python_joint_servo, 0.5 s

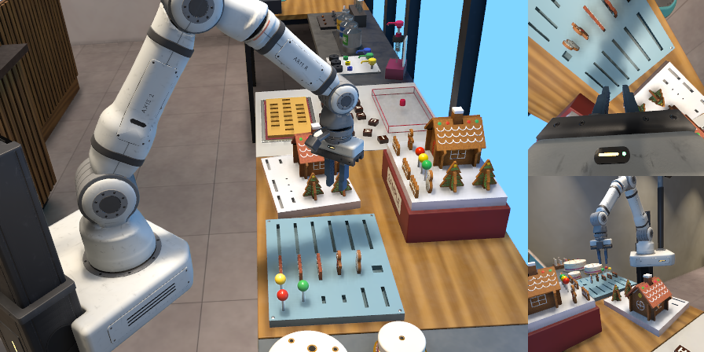R joints 31 27 108 0 44 -33, 492 -258 152, 0 0 -100, -3 100 0, 23. Torso joints 506. Base. Camera -428 -853 874, 63 56 -54, 64 -77 -6
arm.servo_j([0.540, 0.477, 1.890, 0.005, 0.776, -0.573])
arm.gripper.move(0.023)
torso.move(0.506)
base.move(0.000, 0.000, 0.000)

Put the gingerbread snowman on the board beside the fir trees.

arm.servo_j([0.700, 0.511, 1.900, 0.001, 0.733, -1.104])
